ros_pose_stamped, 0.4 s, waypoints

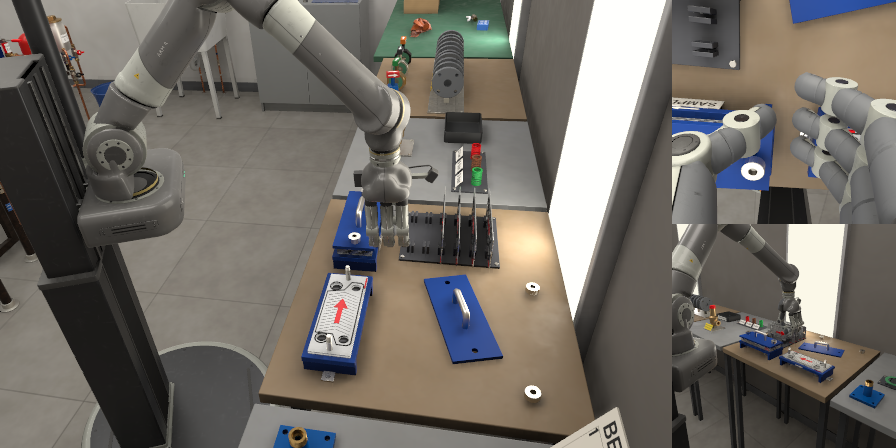R 597 -210 973, 6 -3 -100, -35 -94 1, 13, tips 0 -19 175, 30 17 178, 0 17 178, -30 18 178. Base. Camera 329 -1085 1647, 14 81 -58, 98 -21 -5
pose: {position: {x: 0.5973, y: -0.2104, z: 0.9735}, orientation: {x: 0.983, y: -0.178, z: 0.031, w: 0.010}}
gripper: {position: 0.0128}
thumb: {thumb_x: 0.0000, thumb_y: -0.0188, thumb_z: 0.1754}
index: {index_x: 0.0303, index_y: 0.0170, index_z: 0.1779}
middle: {middle_x: 0.0000, middle_y: 0.0173, middle_z: 0.1779}
ring: {ring_x: -0.0303, ring_y: 0.0176, ring_z: 0.1780}
base: {forward: 0.0000, left: 0.0000, turn_left: 0.000}

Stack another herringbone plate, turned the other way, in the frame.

pose: {position: {x: 0.6828, y: -0.1527, z: 0.9751}, orientation: {x: 0.964, y: 0.229, z: 0.110, w: 0.083}}
gripper: {position: 0.0134}
thumb: {thumb_x: 0.0000, thumb_y: -0.0199, thumb_z: 0.1757}
index: {index_x: 0.0303, index_y: 0.0162, index_z: 0.1772}
middle: {middle_x: 0.0000, middle_y: 0.0165, middle_z: 0.1772}
ring: {ring_x: -0.0303, ring_y: 0.0179, ring_z: 0.1780}
